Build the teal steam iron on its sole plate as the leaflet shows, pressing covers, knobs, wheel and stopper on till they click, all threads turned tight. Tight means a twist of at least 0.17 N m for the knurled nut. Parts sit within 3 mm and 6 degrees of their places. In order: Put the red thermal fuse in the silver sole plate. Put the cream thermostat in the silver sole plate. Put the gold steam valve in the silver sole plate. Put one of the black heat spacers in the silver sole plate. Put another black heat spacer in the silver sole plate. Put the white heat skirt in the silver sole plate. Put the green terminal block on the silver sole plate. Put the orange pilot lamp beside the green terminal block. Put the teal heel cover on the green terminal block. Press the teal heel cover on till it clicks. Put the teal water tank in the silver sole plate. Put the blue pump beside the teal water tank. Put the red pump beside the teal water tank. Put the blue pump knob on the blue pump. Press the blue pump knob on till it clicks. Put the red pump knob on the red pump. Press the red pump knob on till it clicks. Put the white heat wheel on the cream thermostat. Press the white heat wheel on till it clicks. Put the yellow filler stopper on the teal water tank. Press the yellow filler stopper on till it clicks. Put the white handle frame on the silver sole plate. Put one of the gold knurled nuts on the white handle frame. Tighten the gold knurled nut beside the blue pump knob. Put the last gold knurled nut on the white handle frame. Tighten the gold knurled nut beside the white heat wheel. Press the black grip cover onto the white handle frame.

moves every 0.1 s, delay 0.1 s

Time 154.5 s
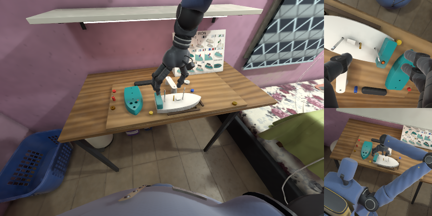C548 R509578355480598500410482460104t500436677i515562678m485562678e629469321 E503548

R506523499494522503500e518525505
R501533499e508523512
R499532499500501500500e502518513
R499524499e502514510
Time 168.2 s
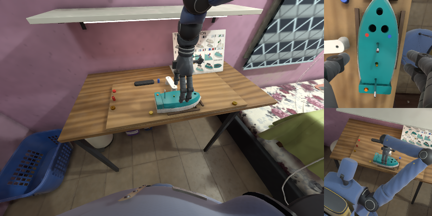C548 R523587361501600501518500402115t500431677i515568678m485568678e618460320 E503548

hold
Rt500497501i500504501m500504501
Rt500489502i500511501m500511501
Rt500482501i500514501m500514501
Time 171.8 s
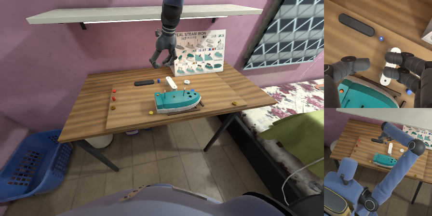C548 R500577404486597520580499560021t500476657i515520659m485519659e595452323 E503548

R493500510504485498500t500501502i500502501m500502501e493500502
R493500510504486498500e492500502
R493500510504486498500e493501503
R493500510504486498500e494501504
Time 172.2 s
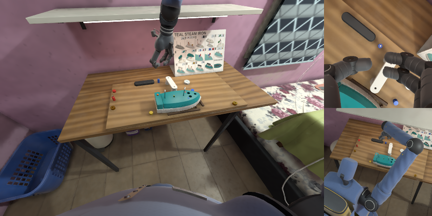C548 R498577409484596522565493575021t500477659i515521660m485521660e592451324 E503548

R494500509504487498500
R494501509505487498500
R494503509505487498500
R493507509504487498500
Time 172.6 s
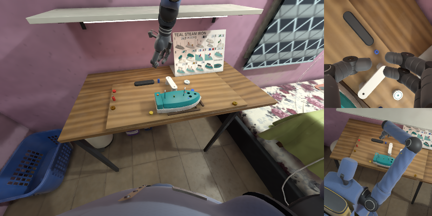C548 R496578413483595524551487585022t500477659i515521660m485521660e589451325 E503548

R494510509504487498500
R495514507503490498500
R496515505503493499500
R497517503502495499500
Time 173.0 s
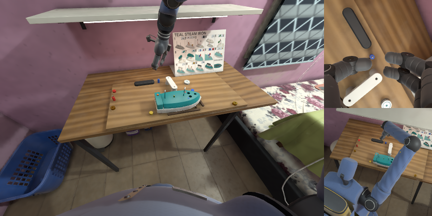C548 R494584417481595526535482592022t500477659i515521660m485521660e586453328 E503548

R498517501
R499517500
R499516499
R499514499e498508508
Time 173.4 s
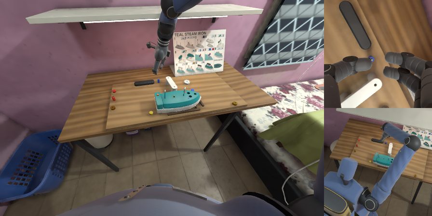C548 R493591417481595526533481593022t500477659i515521660m485521660e586456331 E503548

R499513498e498507507
R500511499e499507507
R500510499e501507507
R499507499e501506505
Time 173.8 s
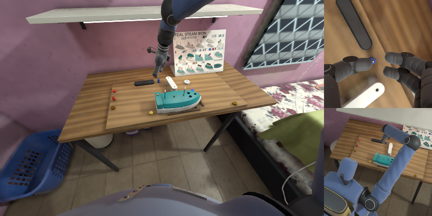C548 R494598417481595526533481593022t500477659i515521660m485521660e585459334 E503548

R499504499e500505504
hold
hold
hold
R498507499497499500500
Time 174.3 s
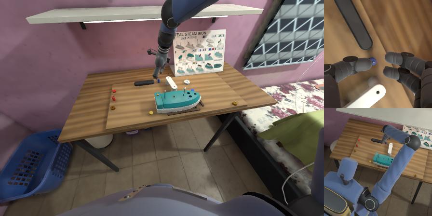C548 R494599417481595526533481593022t500477659i515521660m485521660e585460335 E503548

R497515498494498500500
R496520499494498499500
R497519499496499499500
R498516498498500500500
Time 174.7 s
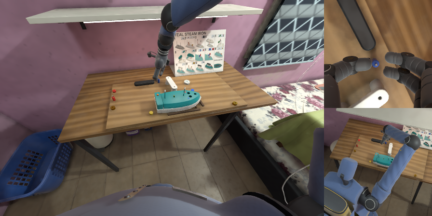C548 R493605417481596519531487594022t500477659i515521660m485521660e582465340 E503548

R499513498499500500500
hold
R499501500
Rt500505499i500496500m500496500
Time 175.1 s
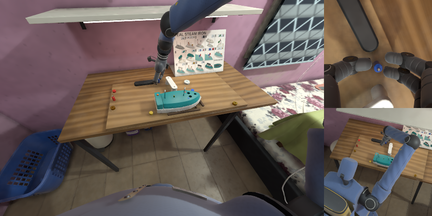C548 R493610416481597517530489595022t500477659i515521660m485521660e582467341 E503548

Rt500506500i500495500m500495500
R499499499t500505500i500495500
Rt500503500i500495500m500495500
Rt500503500i500495500m500495500
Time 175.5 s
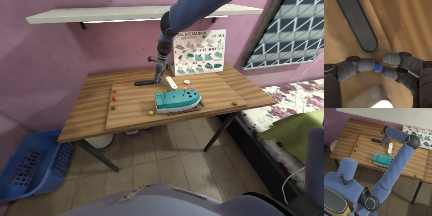C548 R493610417481597517530489595012t500483659i515517660m485517660e582467341 E503548

Rt500498500i500495500m500501500
Ri500495500
Ri500495500
Ri500495500
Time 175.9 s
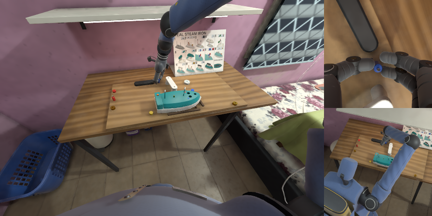C548 R493610417481597517530489595010t500482659i515512660m485517660e582467341 E503548

Rt500503499i500500499m500498499
Rt500504500i500498500m500497500
Rt500506500m500495500
Rt500501500i500499500m500499500
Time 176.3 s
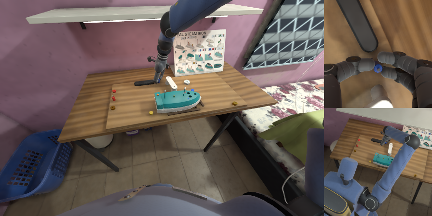C548 R493610417481597517530489595007t500483659i515508660m485516660e582467341 E503548

Rt500501498i500499499m500499499
Rt500503497i500498498m500497498
Rt500504497
Rt500505498i500497499m500495498
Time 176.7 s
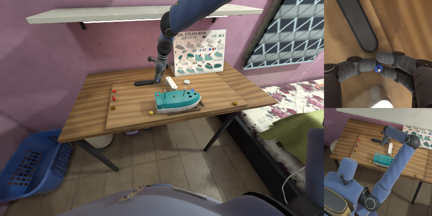C548 R493610417481597517530489595004t500484658i515506659m485516660e582467341 E503548

R499497499
R499494499
R499489499i500499500
R499485499m500494498
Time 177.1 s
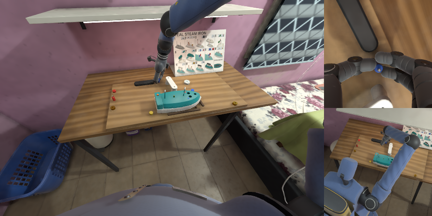C548 R493609416481597517530489595002t500485658i515504658m485516660e582466341 E503548

R499489499
R499495499
hold
hold
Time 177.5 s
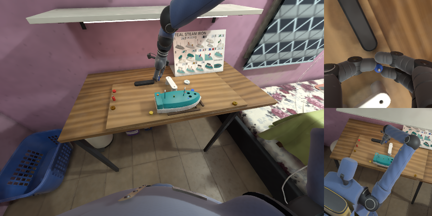C548 R493606417481597518531489595002t500485659i515503658m485516660e583465340 E503548

R500487499
R501475496
R507471489500502500500e509484485
R515476480500505500500e515484481
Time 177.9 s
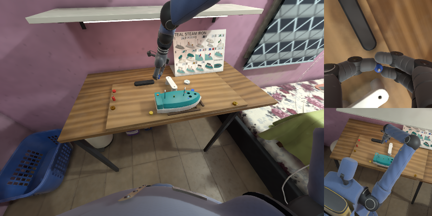C548 R493600415481597518531489594002t500485659i515503658m485516660e585460335 E503548

R525480468499508499500
R532483459499509499500
R536483453499510499500
R538483451499511499500
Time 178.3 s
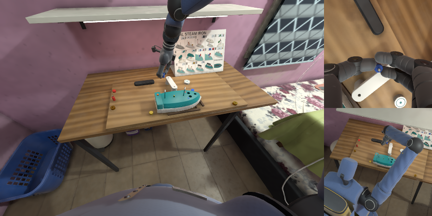C548 R505591402484597519541489590002t500485659i515503658m485516660e598452323 E503548

R538483450499512499500e537484463
R538483451499512499500e535484460
R538483451499511499500e535487458
R538484452499511499500e537492459
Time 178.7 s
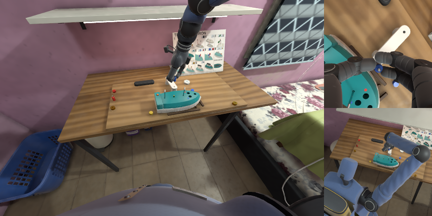C548 R519585384487597522555489583002t500485659i515503658m485516660e610447310 E503548

R533487457499510499500e543505470
R528492465499508499500e546520486
R519508477499505499500e540533508
R510523487499503499500e529539524
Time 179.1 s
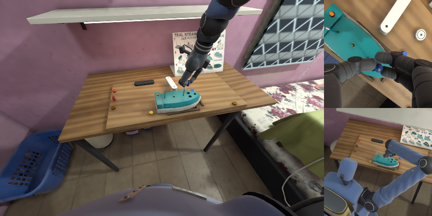C548 R533580366490597523566489575002t500485659i515503658m485516660e628449297 E503548

R503527494499502499500e515531525
R500521497
R499510498
hold
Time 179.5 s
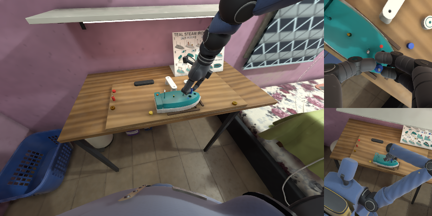C548 R536591362492597523568489573002t500485659i515503658m485516660e635460305 E503548

hold
R499499500
hold
hold
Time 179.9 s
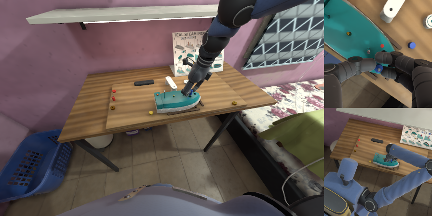C548 R536591363492597523568489573002t500485659i515503658m485516660e635460306 E503548

R499506499
R499513499499500500500
R499516499
R499513499e506516512
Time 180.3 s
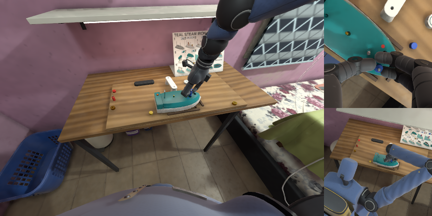C548 R536594363492597522568489573002t500485659i515503658m485516660e635462308 E503548

R499508499e507514509
hold
hold
hold
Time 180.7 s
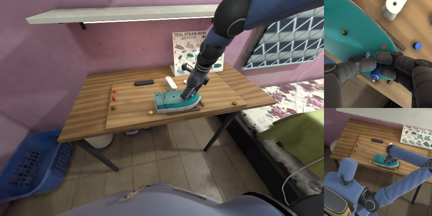C548 R536598363492597522568489573000t500486658i515503658m485515659e635465311 E503548

R499494498
R499488498
R499485499t500503498i500499500
R499486499t500501500i500501501m500499500
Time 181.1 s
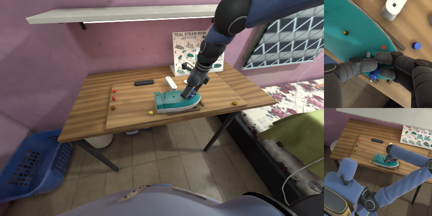C548 R536596362492597522568490573000t500488657i515503658m485512659e636465310 E503548

hold
Rt500502500i500500501m500500501
R499499500i500499500m500499500
Rt500503499i500499499m500498499
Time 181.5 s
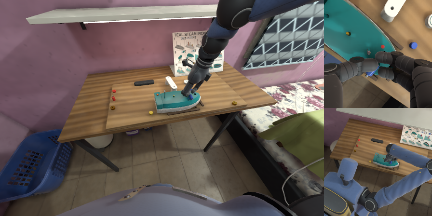C548 R536592362492597522568489573000t500489657i515504659m485511659e636464308 E503548

R499496499500501500500
R499484499500503501500t500498500i500504500m500502500
R499472499499507501500t500491502i500512501m500508501e504490484
R500469497497522504500t500486503i500516501m500512502e503489484
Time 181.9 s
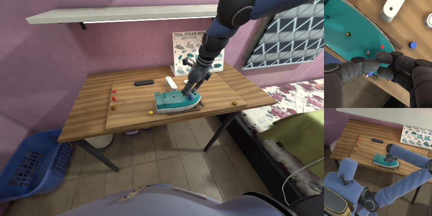C548 R536590363491597522569490571000t500490657i515505659m485510658e637463306 E503548

R500476495496537507500t500488501i500515501m500510501e504494488
R500487496495545509500i500509501m500506501e505499495
R500495496495546509500e504503499
R501499496495547509500e503504501
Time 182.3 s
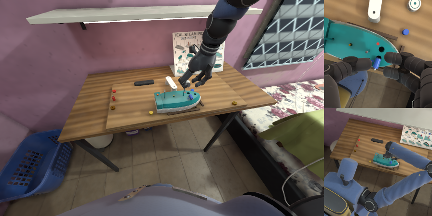C548 R537580362492597521594500533022t500476659i515521660m485521660e637459301 E503548

R501499495496547509500e504504501
R501498495496547509500e504504501
R500499495496547509500e503504502
R500500496496547508500e502504503
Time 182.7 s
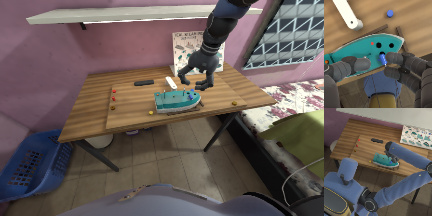C548 R537580360493598520593513466024t500475658i515522660m485522660e638460301 E503548

R501499496496547508500e502503501
R501499496496547508500e503503500
R501498495497547508500e504503501
R500498495497547508500e504504502
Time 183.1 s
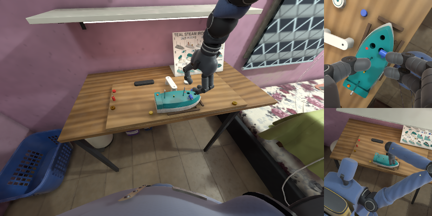C548 R538580358495598519539519410024t500475658i515522660m485522660e638461302 E503548

R500499495497546508500e503504501
R501500496497547508500e503504501
R501499496497547508500e503503501
R500500495497546508500e503504502
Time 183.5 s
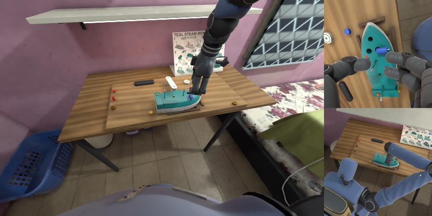C548 R539580357496598518471516406024t500475658i515522660m485522660e639461302 E503548

R500504495497545507500e502506504
R500510496498539506500e502508507
R500516498499525504500e502509510
R500516498499511502500
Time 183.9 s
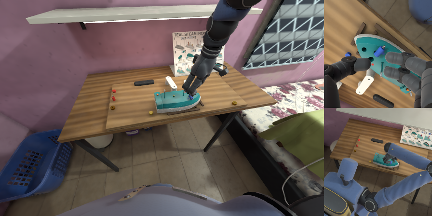C548 R539582355498598517424509435024t500475658i515522660m485522660e639463304 E503548

R499509499
R499502498500501500500
hold
R499498499
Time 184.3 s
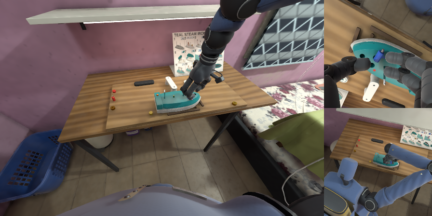C548 R540588355498599517418507443024t500475658i515522660m485522660e638465307 E503548

R499501500
R499509499
R499516499
R499519499
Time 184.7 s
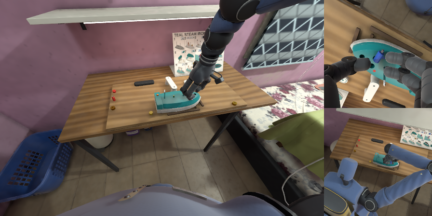C548 R540590355498599517418508443024t500475658i515522660m485522660e638467309 E503548

R499518499e498509510
R499515499
R499510499
hold
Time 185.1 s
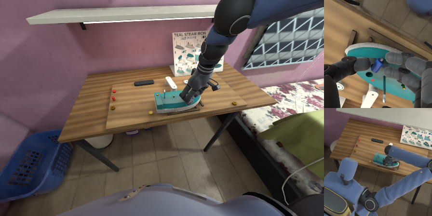C548 R540598355498599517418508443024t500475658i515522660m485522660e637469313 E503548

R499500499
R499499499t500504500i500497500m500498500
Rt500507500i500495500m500495500
R499499499500500499500i500495500
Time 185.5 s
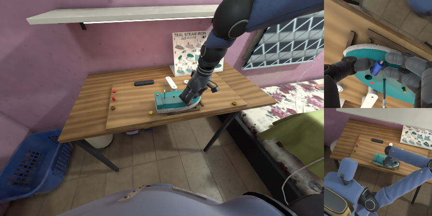C548 R540599355498599517418508443021t500477658i515521660m485521660e637470313 E503548

Ri500495500m500495500
Rt500502500i500495500m500495500
Rt500502500i500495500m500495500
Rt500500501i500495500m500499500
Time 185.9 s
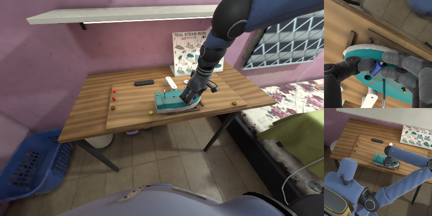C548 R540599355498599517418508443011t500482658i515516660m485516660e637469314 E503548

Rt500498500i500495500m500501500
Rt500501499i500499499m500499499
Rt500503498i500499498m500497499
Rt500503499i500501499
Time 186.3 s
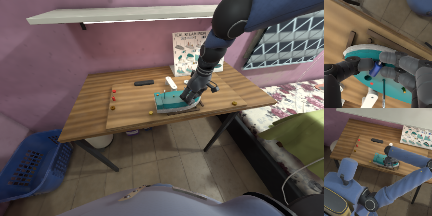C548 R540599355498599517418508443009t500481659i515511660m485515660e637469314 E503548

R499497499i500500499
R499495499t500502499
R499490499t500503499i500498500m500497499
R499486499
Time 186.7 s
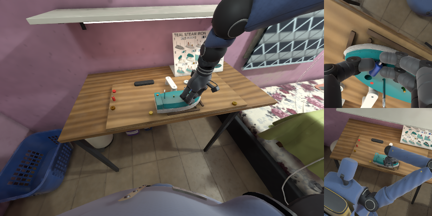C548 R540598355498599517418508443007t500483658i515512659m485514660e637468312 E503548

R499488499
Ri500499499m500496498
Ri500499499
Rt500504498i500498499m500495498
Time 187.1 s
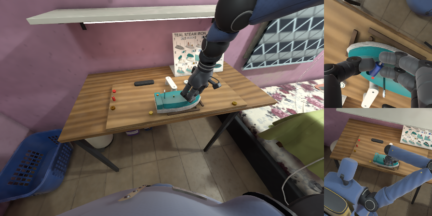C548 R540594355498599517418508443006t500483658i515511659m485514660e637468311 E503548

hold
R501495501498502502500
R505490503496505505500
R510491506492508509500
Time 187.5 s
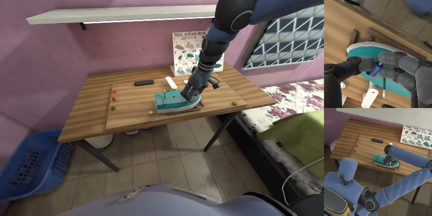C548 R540594355498599516417507444006t500484658i515510659m485513660e639468311 E503548

R513496508489510511500e537528485
R514500510487512512500t500504498m500495498e536531487
R514500510487512512500e533532488
R514500509486512511500t500505498e530530490
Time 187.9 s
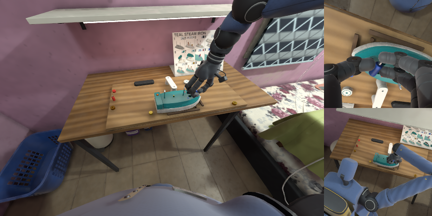C548 R545592358484599503411486457006t500484658i515510659m485513660e652477305 E503548

R514500509486512511500i500498499
R514500509485511510500
R515501509485511509500m500494498
R514501509484511509500
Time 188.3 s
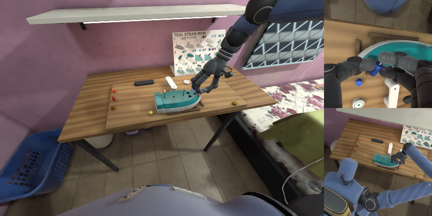C548 R551592362465593485409463481005t500484659i515510659m485513660e664492301 E503548

R514501509484511509500
R514501509483510508500e510520501
R514501509483510508500e506518503
R513501509482509507500
